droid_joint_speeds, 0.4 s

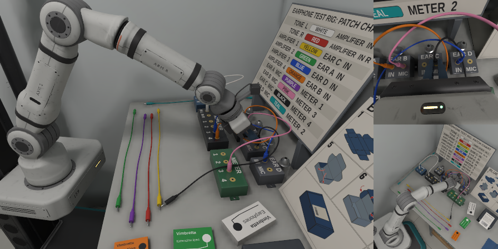R joints -3 27 94 20 21 -28, 752 63 871, 62 15 -77, 25 -97 1, 10. Torso joints 293. Camera 640 -533 1281, -14 84 -53, 99 15 -1

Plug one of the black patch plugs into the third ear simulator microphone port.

[0.00, 0.04, 0.03, 0.07, -0.06, -0.07, 1.00, 0.000]
